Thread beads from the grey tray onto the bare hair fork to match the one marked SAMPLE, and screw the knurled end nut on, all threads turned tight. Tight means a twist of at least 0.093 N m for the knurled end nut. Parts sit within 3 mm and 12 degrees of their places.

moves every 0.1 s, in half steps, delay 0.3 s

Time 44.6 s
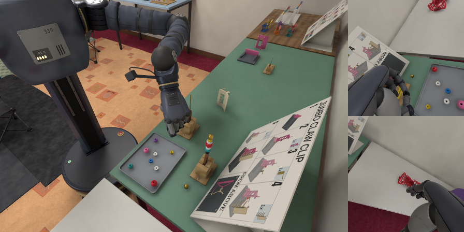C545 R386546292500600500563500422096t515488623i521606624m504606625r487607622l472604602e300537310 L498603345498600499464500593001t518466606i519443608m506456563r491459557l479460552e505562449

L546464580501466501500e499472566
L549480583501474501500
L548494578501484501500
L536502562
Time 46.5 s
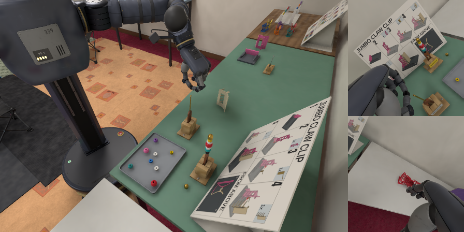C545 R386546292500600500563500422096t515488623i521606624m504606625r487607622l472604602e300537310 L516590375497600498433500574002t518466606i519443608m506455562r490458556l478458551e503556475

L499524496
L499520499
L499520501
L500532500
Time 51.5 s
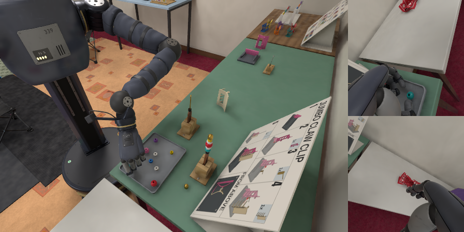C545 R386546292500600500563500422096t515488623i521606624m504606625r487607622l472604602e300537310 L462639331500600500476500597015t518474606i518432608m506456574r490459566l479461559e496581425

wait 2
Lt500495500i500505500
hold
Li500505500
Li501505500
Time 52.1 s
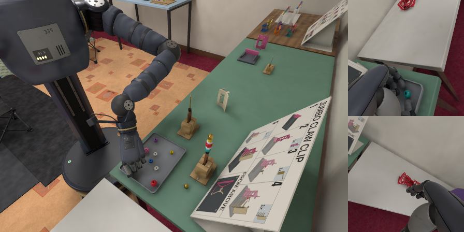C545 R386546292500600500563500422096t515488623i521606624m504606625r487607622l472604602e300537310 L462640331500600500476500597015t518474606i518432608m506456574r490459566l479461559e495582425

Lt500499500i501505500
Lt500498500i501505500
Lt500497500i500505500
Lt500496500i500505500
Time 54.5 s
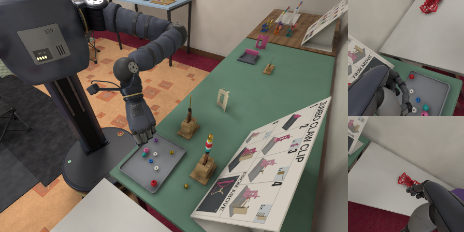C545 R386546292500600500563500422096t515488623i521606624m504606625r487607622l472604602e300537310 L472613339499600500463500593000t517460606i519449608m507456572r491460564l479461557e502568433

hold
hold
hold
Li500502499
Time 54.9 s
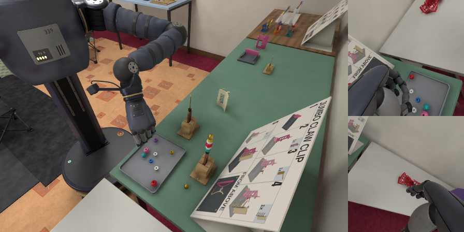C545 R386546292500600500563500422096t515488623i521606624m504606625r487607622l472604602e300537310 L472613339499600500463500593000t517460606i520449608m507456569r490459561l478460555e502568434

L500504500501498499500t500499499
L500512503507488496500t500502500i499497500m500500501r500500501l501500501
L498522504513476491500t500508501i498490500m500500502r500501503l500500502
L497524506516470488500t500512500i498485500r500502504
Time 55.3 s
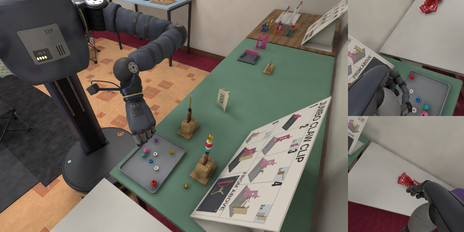C545 R386546292500600500563500422096t515488623i521606624m504606625r487607622l472604602e300537310 L472613339500600500463500593000t517460606i519449608m507456569r490459561l478460555e502568433

L497522503518470487500i498487500m499500502l500500502
L500520503519470488500t500507500m499500502r500500502l500500502
L500520503519470488500m500500504
L498520504519468488500t500501500m500500502r500499501
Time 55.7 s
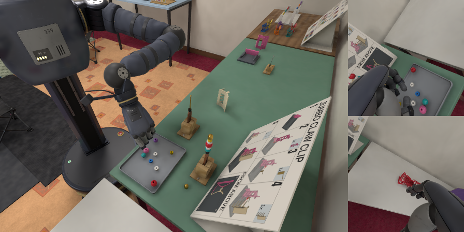C545 R386546292500600500563500422096t515488623i521606624m504606625r487607622l472604602e300537310 L472617340506599511445494584010t517471606i518435608m507456571r490461565l478460557e499569424

L498520504518468487500i500501500m500500502l501501501
L499518501518470487500i500501500
L500518500520470487500e468494448
L500518503520470487500e468484448
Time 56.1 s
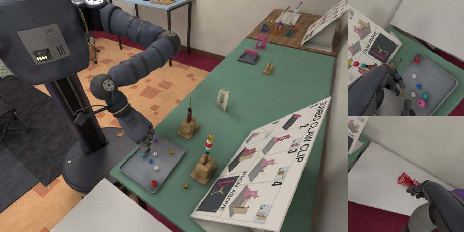C545 R386546292500600500563500422096t515488623i521606624m504606625r487607622l472604602e300537310 L472621342510596526427489567014t517473606i517433608m506456574r490460566l478460559e494570413

L500518503519470488500e469478452
L500518503518470487500e466478452
L501518501518470487500e462478450
L501520501519470488500e459484453
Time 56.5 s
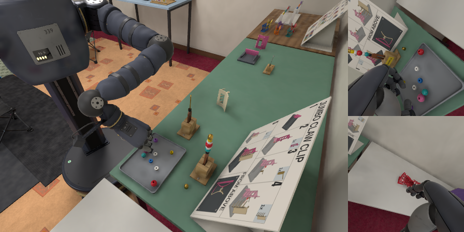C545 R386546292500600500563500422096t515488623i521606624m504606625r487607622l472604602e300537310 L472625343511590542413488548013t517473606i517433608m506456574r490460566l479461559e487568403

L501520501517470489500e459490459
L501522501516470488500e455496457
L501524501518470487500e449494457
L500526500519470488500e442496455
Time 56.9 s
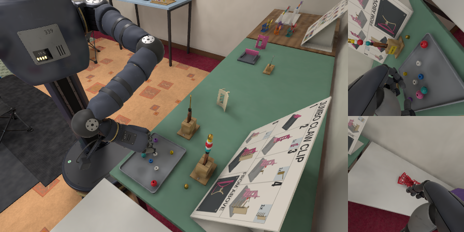C545 R386546292500600500563500422096t515488623i521606624m504606625r487607622l472604602e300537310 L472628344508583556404492525013t517473606i517433608m506456574r490460566l479461559e478566393

L501528499516472488500e441500459
L501532499509482492500e457516474
L501532499e479524489
L500524500
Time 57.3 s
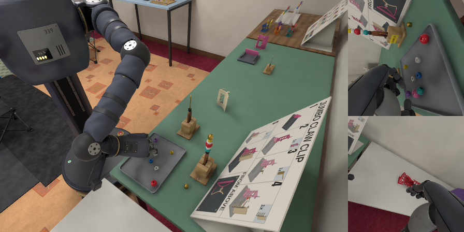C545 R386546292500600500563500422096t515488623i521606624m504606625r487607622l472604602e300537310 L472633344501574567400499503013t517473606i517433608m506456574r490460566l479461559e466566384

hold
L500502500500500500500
hold
hold
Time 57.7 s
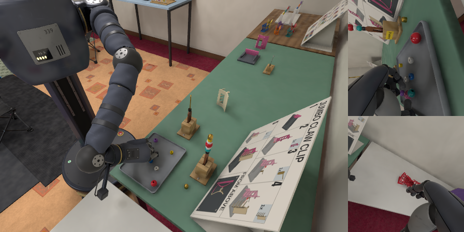C545 R387546292500600500563500422096t515488623i521606624m504606625r487607622l472604602e300537310 L472637344500573568400500500013t517473606i517433608m506456574r490460566l479461559e463570383

L500510500
L500516500
L500518500e497516500
L501516499e500516506
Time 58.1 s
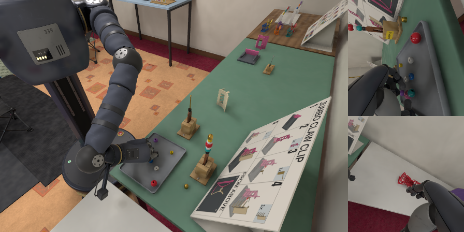C545 R386546292500600500563500422096t515488623i521606624m504606625r487607622l472604602e300537310 L472637344500573568400500500013t517473606i517433608m506456574r490460566l479461559e463570383

L500512500
hold
hold
hold
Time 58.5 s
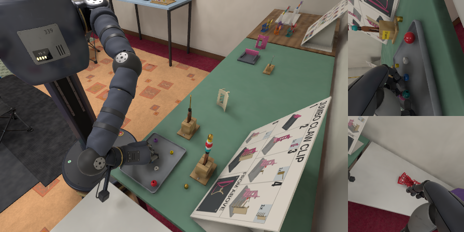C545 R386546292500600500563500422096t515488623i521606624m504606625r487607622l472604602e300537310 L472640344500573568400500500013t517473606i517434608m506456574r490460566l479461559e462574383

L501504501
hold
hold
hold
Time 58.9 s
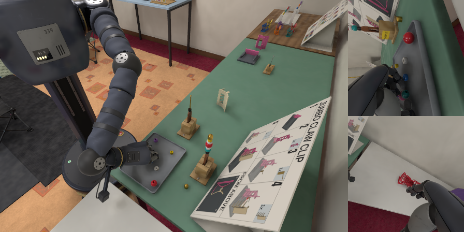C545 R386546292500600500563500422096t515488623i521606624m504606625r487607622l472604602e300537310 L472640344500573568400500500013t517473606i517433608m506456574r490460566l479461559e462574383

Lt501498500i501503500
Lt501495500i501505500
hold
Li500505500
Li500505500
Li500501500
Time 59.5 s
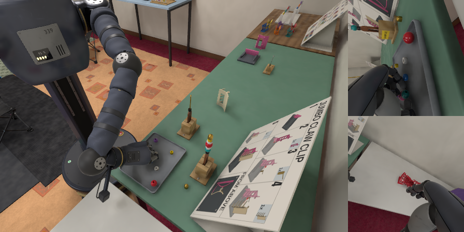C545 R386546292500600500563500422096t515488623i521606624m504606625r487607622l472604602e300537310 L472640344500573568400500500009t518470606i518437608m506456574r490460566l479461559e462574383

Lt500501499i501502498
Lt500498498i501504497m500500497r500500497l500500497
Li500503498l501500497
L500498500t500498500i500502500m500500497r500500497
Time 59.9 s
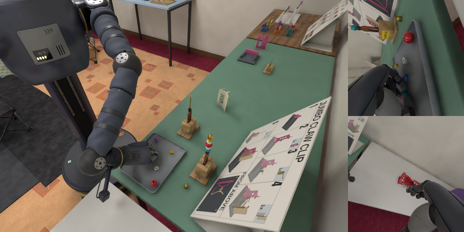C545 R386546292500600500563500422096t515488623i521606624m504606625r487607622l472604602e300537310 L472640344500573568400500500006t518469606i518439608m506456574r490460566l479461559e462574383

L500492500m500500497r500500497l500500498
L501486499m500500497e507476499
L500482500m500500497r500499498l500499498e509470498
L500486500489504502500e531474510
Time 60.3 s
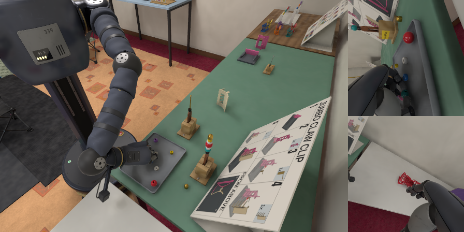C545 R386546292500600500563500422096t515488623i521606624m504606625r487607622l472604602e300537310 L472640344500573568400500500005t518468606i518440608m506456571r490460563l479461557e462573383

L501492499474506505500e555484530
L503494497467508506500e563488542
L504496496466508507500
L503496492466508507500
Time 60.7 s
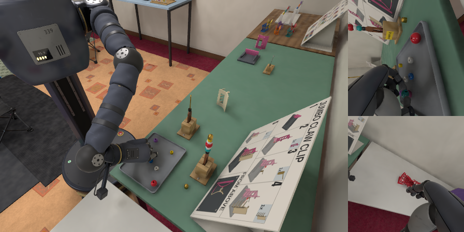C545 R386546292500600500563500422096t515488623i521606624m504606625r487607622l472604602e300537310 L472637344501577564400499502005t518468606i518439608m506456568r490459561l479460555e469569386

L503496489466508507500
L505498487466508507500
L506500486466508507500
L505500485466508507500e534488534
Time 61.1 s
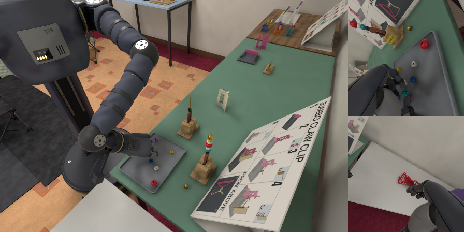C545 R386546292500600500563500422096t515488623i521606624m504606625r487607622l472604602e300537310 L472636341500591542400496508005t518468606i518439608m506456568r490459561l479460555e479567394

L505500485467508506500
L506500483467508506500
L508502482466508507500
L508504482466508507500
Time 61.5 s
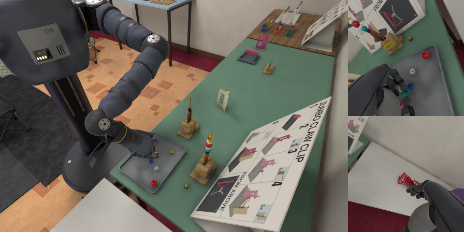C545 R387546292500600500563500422096t515488623i521606624m504606625r487607622l472604602e300537310 L473636337497598519401494516005t518468606i518439608m506456568r490459561l479460555e487566402

L506504483466508507500
L505504482466508507500
L505504482464508506500
L506506483464508506500
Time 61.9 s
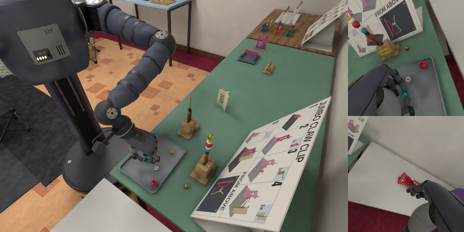C545 R386546292500600500563500422096t515488623i521606624m504606625r487607622l472604602e300537310 L475636333493600494403495523005t518468606i518439608m506456568r490459561l479460555e492568411

L508506485466508507500e518508540
L506508486466508507500i500504498r500499499
L505508487464508506500t500499499m500500499
L502508490464510506500t500498499m500500498r500499498l500500499
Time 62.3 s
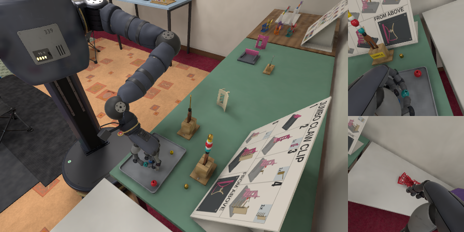C545 R386546292500600500563500422096t515488623i521606624m504606625r487607622l472604602e300537310 L476636328488595470405497530005t518468606i518439608m506456568r490459561l479460555e496571419

L503508492466510507500i501504498m500499498r500499498l500499498
L504508496466508507500i501505498m500499498r500499497
L503508497466508507500t500496499i501506498m500499498l500499498
L501514499476506503500m500500498r499499498
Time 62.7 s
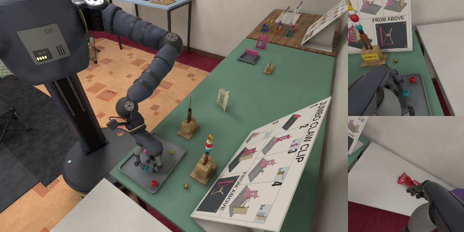C545 R386546292500600500563500422096t515488623i521606624m504606625r487607622l472604602e300537310 L476637324481584448407501537004t518468606i518440608m506456566r490458559l479460554e498577428

L500520500
L500520500t501498499i501504498e499504501
L500518500m500500501r500500501l501500501e500498497
L499514499m500500502r500501502l501501501
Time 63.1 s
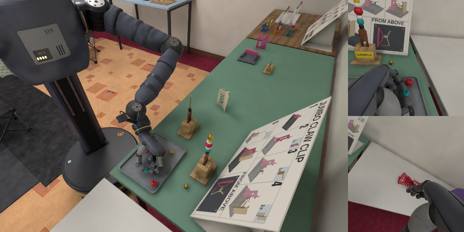C545 R387546293500600500563500422096t515488623i521606624m504606625r487607622l472604602e300537310 L477638323475571434409506541005t518468606i518441608m506455564r490457557l478458552e497584434

L499516499500500503500t500497499
Lt500496498i501505497
Lm500500499r500499499l500499500
Lm500500498r500499498
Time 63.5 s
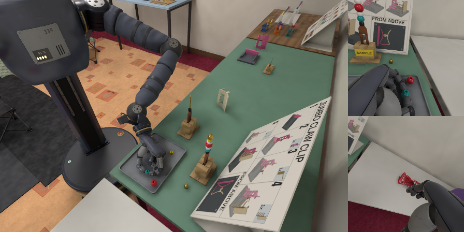C545 R386546293500600500563500422096t515488623i521606624m504606625r487607622l472604602e300537310 L477640323476571434409507541005t519468606i518441608m506455565r490458558l479459552e497583434

Ll499499499
hold
L499512499507498499500
L500510500517498495500
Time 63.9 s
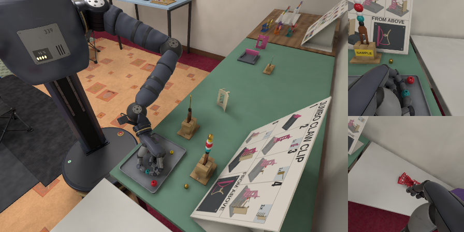C545 R386546293500600500563500422096t515488623i521606624m504606625r487607622l472604602e300537310 L477640323476572435409506541004t518467606i519441608m506455564r490457557l479459551e497583434

L500508500516500496500
L500506500507500499500
Lt499498499i500504498
Lm500500501r500500501l501500501
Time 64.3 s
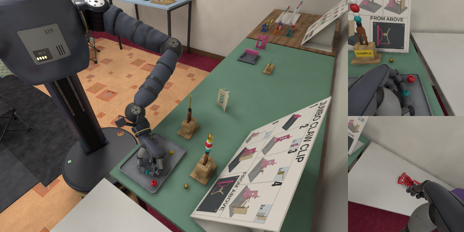C545 R386546292500600500563500422096t515488623i521606624m504606625r487607622l472604602e300537310 L477641323478578441409505541004t518467606i519441608m506455563r490457556l478458551e498581430

Lt500497499i501505498
hold
Lt500496498m500500499r500500499
hold
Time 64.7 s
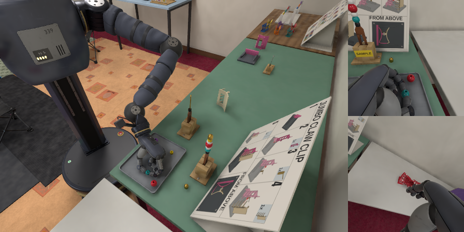C545 R386546292500600500563500422096t515488623i521606624m504606625r487607622l472604602e300537310 L477641323478578442409505541004t518467606i518440608m506455564r490457557l479459551e497581430

Li500506497
Lt500497499i500505498
Lt500499500i500502499
Lt500501500i501500500
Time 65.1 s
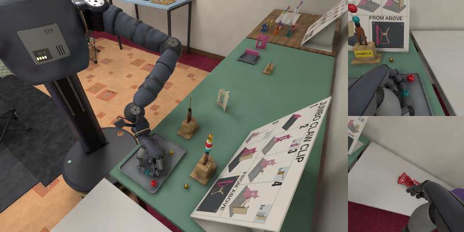C545 R386546292500600500563500422096t515488623i521606624m504606625r487607622l472604602e300537310 L477641323478578442409505541004t518467606i519440608m506455563r490458557l479459551e497581430

Lt500502500i501498500
L501506501t500503500i500497500
Lt500504500i500496500
Lt500507501i499493499m500501505r500500503l500500503
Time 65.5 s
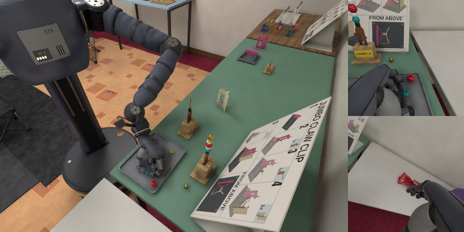C545 R386546292500600500563500422096t515488623i521606624m504606625r487607622l472604602e300537310 L477641323478578442409505541006t518468606i519439609m506455563r490458557l479459551e497581430

Lt499504500r500501504l500502504
Li499497499m500502507r500501503l500503506
Lm500500509r500503504l500502507
L501504499m500500506r500502504l499501507
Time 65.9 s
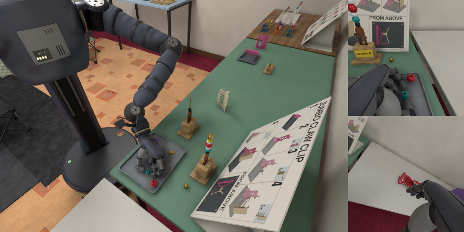C545 R386546293500600500563500422096t515488623i521606624m504606625r487607622l472604602e300537310 L477641323479579442409505541015t518475607i518433608m506456567r490458559l479459553e497581430

L501496499500500500500m500499504l499500507
L501484499504498499500m500499500r500500502l499499506
L500478497516496496500r500500502l500499503
L497482497527492494500l501500499e499456457
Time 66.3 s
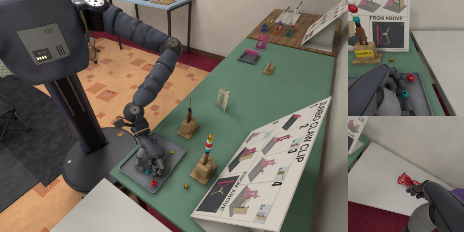C545 R386546293500600500563500422096t515488623i521606624m504606625r487607622l472604602e300537310 L477641324479579442409505540015t517474606i517432607m506457575r490460564l478462561e497581430

L497490494533490491500r500499501l501501497e491456443
L499494496534490490500
L500494497534490490500l500500498
L499494499536490491500
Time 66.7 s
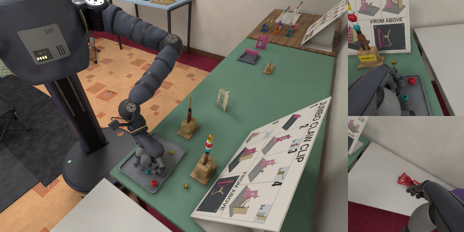C545 R386546293500600500563500422096t515488623i521606624m504606625r487607622l472604602e300537310 L477637323485588455407503536015t517474606i517432607m506456574r490460566l479462562e497574422

L499496499536490491500l500499499
L500498500534490490500
L501498501533490491500
L500500503533490491500e468480451
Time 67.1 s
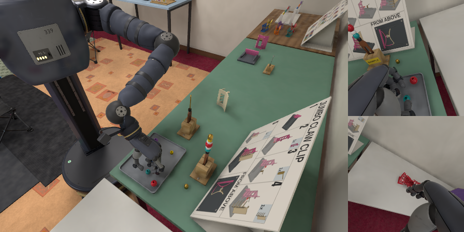C545 R386546293500600500563500422096t515488623i521606624m504606625r487607622l472604602e300537310 L477636324494597478404500529015t517474606i517432607m506456574r490460566l479462560e492569411

L500502503521494494500
L500502500509498498500
hold
hold
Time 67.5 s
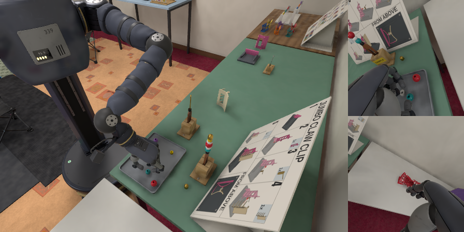C545 R386546292500600500563500422096t515488623i521606624m504606625r487607622l472604602e300537310 L477636325500600499403500523015t517474606i517432607m506456574r490459566l479461560e486566402

L500516503
L500528506
L500532506
L501526501
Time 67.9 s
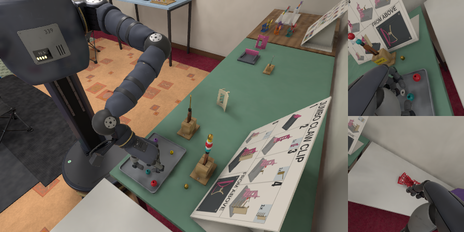C545 R386546293500600500563500422096t515488623i521606624m504606625r487607622l472604602e300537310 L478637325500600500403500523015t517474606i517432607m506456574r490459566l479461560e486567402

L499516501
hold
L500502500
hold
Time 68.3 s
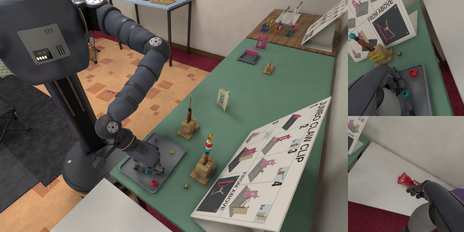C545 R386546292500600500563500422096t515488623i521606624m504606625r487607622l472604602e300537310 L478642326500600500403500523015t517474606i517432607m506456574r490459566l479461560e486570402

hold
hold
Lt501495500i500505500
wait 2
Lt500498500i501505500
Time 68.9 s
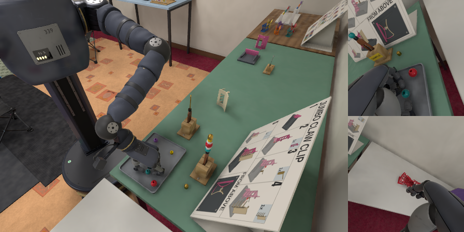C545 R386546292500600500563500422096t515488623i521606624m504606625r487607622l472604602e300537310 L478642326500600500403500523014t517474606i517433607m506456574r490459566l479461560e486570402

Lt500499500i501505500
Lt500498500
Lt500499500i499500500
Lt500499499i500501499m500500499l500500499
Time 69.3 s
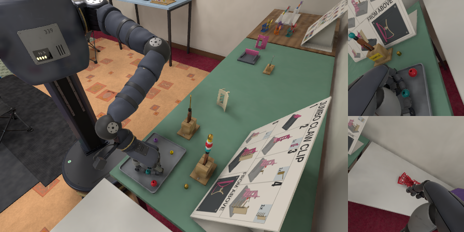C545 R386546292500600500563500422096t515488623i521606624m504606625r487607622l472604602e300537310 L478642326500600500403500523007t518469607i518439608m506456574r490459566l479461560e486570402

Lt500497498i500504498m500500497r500500497l501500497
hold
L500490500t500496498i501505498m500500497
L500468500m500500497r500500497l501499497
